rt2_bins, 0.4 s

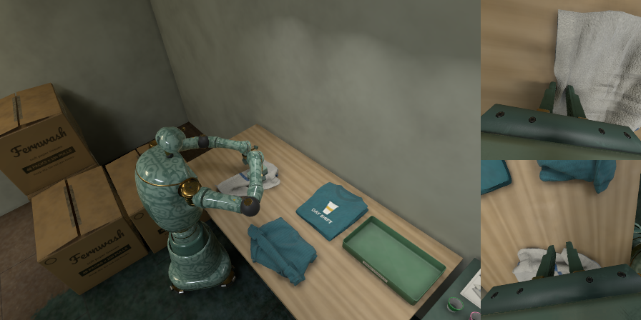R 443 -300 191, -1 0 -100, -100 0 1, 22. L 589 -10 15, 13 -7 -99, -9 -99 6, 21. Base. Camera -151 -1267 1428, 34 66 -67, 81 -57 -14

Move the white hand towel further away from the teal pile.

0 128 128 128 128 128 128 204 128 128 128 127 127 128 220 128 128 128
